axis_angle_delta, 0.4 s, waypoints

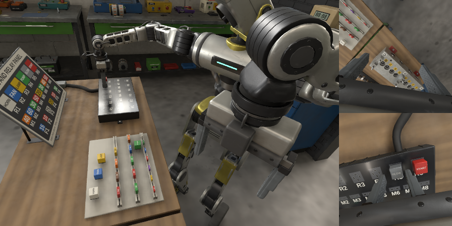R 176 -666 78, 0 0 -100, -55 -84 0, 42. L 464 192 369, 0 0 -100, 0 100 0, 110. Base. Camera 695 229 634, -62 -48 -62, -65 75 8

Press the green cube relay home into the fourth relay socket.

right position: 2.7 7.6 3.0; rotation: 0.71 -0.70 -0.09 0.4
left position: 0.0 0.0 -0.1
base: 0.0 0.0 0.1
